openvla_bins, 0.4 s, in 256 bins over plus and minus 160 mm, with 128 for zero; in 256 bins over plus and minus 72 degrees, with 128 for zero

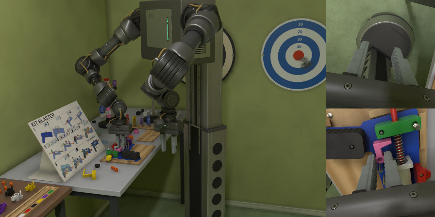R -211 194 1897, 3 97 25, -96 -5 29, 13. L 23 162 1498, 3 97 25, -83 -12 54, 37. Base. Camera 716, -3 -97 -25

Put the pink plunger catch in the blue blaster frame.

128 132 129 128 128 128 17 128 128 128 128 128 128 87 128 128 128
